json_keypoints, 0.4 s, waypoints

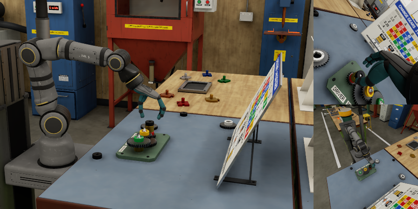R 426 -7 91, 0 0 -100, 99 15 0, 44, tips 13 11 104, 20 68 105, 5 67 105. Base. Camera 818 -1370 558, -25 92 -29, 96 27 1
{"arm": {"points": [425.9, -7.2, 210.5, 394.2, -12.1, 90.5, 457.4, -2.3, 90.5], "thumb": [12.7, 11.1, 104.3], "index": [19.8, 67.6, 105.1], "middle": [5.3, 67.5, 105.3]}, "base": [0.0, 0.0, 0.000]}

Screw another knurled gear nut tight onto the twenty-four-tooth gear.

{"arm": {"points": [461.7, 162.5, 210.4, 433.7, 147.2, 90.4, 489.7, 178.7, 90.5], "thumb": [12.9, 10.9, 104.3], "index": [19.7, 67.9, 105.1], "middle": [5.0, 68.0, 105.4]}, "base": [0.1, -0.1, 0.000]}
